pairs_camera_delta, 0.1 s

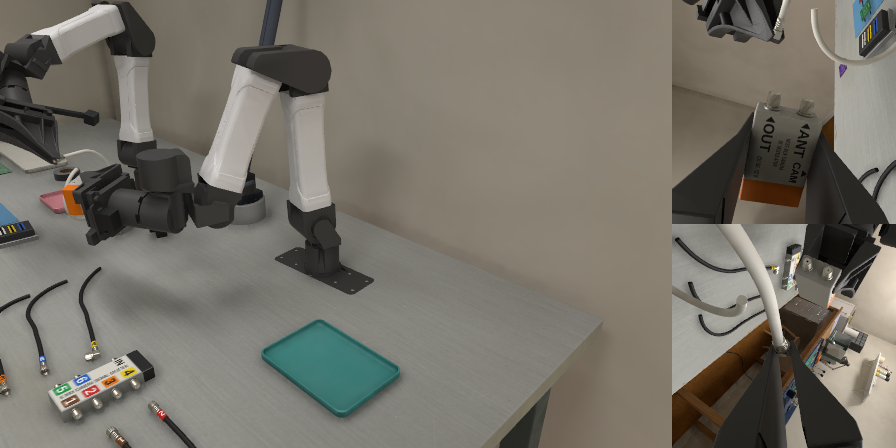R -501 -120 939, 45 76 -48, 60 -65 -47, 11. L -408 -61 880, -95 -13 27, 3 86 52, 44. Camera 495, 0 -91 -42

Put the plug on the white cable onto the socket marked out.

R: position x=-19 y=-7 z=+10 rotation rx=-1.9 ry=+2.9 rz=-2.9 grip=-10 | L: position x=-44 y=-16 z=+12 rotation rx=-0.9 ry=+5.5 rz=+6.8 grip=-10
